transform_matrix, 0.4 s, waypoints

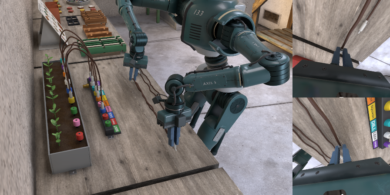R 376 -77 79, 12 -16 -98, 96 -25 16, 10. L 378 442 80, 4 15 -99, -98 -19 -7, 10. Base. Camera 729 1196 744, -27 -82 -51, -95 31 0
right matrix: 0.269 0.956 0.120 0.376 0.955 -0.249 -0.161 -0.077 -0.124 0.158 -0.980 0.079; gripper: 0.010
left matrix: 0.201 -0.979 0.039 0.378 -0.970 -0.194 0.145 0.442 -0.135 -0.067 -0.989 0.080; gripper: 0.010
base: 0.000 0.000 0.000

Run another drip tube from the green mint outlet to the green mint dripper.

right matrix: 0.397 0.864 0.310 0.444 0.872 -0.461 0.167 -0.035 0.287 0.204 -0.936 0.082; gripper: 0.000
left matrix: 0.255 -0.954 0.160 0.446 -0.928 -0.288 -0.237 0.399 0.272 -0.089 -0.958 0.113; gripper: 0.000
